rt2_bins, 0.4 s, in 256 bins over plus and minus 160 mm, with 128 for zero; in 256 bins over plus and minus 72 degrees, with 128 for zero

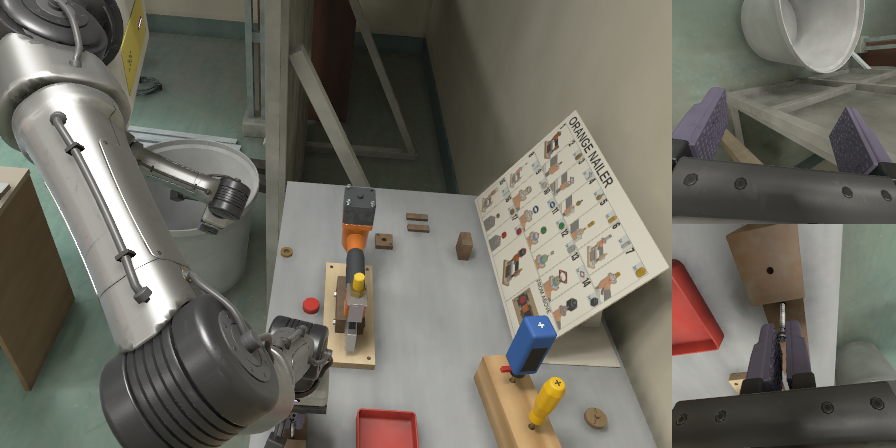R 296 -372 100, 1 0 -100, -99 17 -1, 8. L 161 236 -11, -25 65 -72, 38 75 54, 94. Base. Camera 236 -800 891, 16 72 -67, 99 -14 8

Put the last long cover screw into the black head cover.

0 144 161 169 128 128 128 255 128 128 128 128 128 128 0 128 128 128
